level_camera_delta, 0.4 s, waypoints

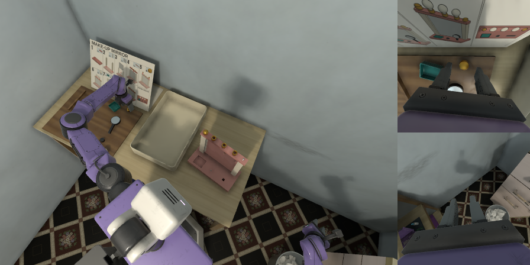R 566 1010 56, 57 71 41, 58 1 -81, 30. L -374 1101 712, -1 100 0, 81 1 -58, 55. Base. Camera 1935, 4 89 45, 100 -4 0

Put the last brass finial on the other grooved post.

R500500500 L500530500500500500500 B500500500
